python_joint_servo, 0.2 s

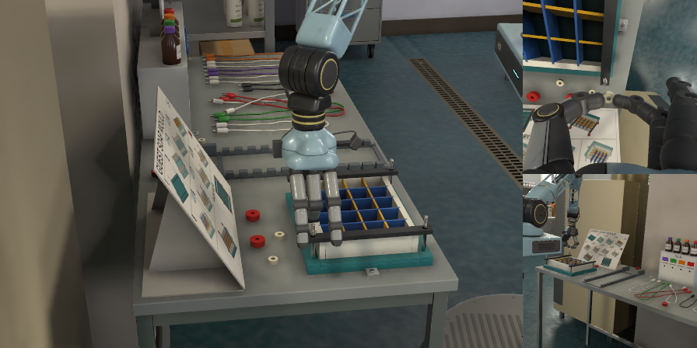R joints -28 52 23 88 -23 42 -46, 613 530 1007, 0 7 -100, -25 97 7, 12, tips 0 -20 158, 30 102 173, 0 15 161, -30 100 174. Torso joints 663. Base. Camera 571 1829 1736, 9 -89 -44, -100 -9 -2
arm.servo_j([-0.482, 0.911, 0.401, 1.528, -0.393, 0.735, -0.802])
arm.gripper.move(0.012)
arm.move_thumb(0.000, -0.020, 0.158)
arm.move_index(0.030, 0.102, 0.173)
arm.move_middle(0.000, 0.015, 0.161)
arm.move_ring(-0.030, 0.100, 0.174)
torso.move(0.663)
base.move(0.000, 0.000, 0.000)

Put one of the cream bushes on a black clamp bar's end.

arm.servo_j([-0.483, 0.905, 0.396, 1.566, -0.392, 0.719, -0.787])
arm.gripper.move(0.000)
arm.move_thumb(0.000, -0.014, 0.155)
arm.move_index(0.030, 0.097, 0.176)
arm.move_middle(0.000, 0.005, 0.156)
arm.move_ring(-0.030, 0.095, 0.176)
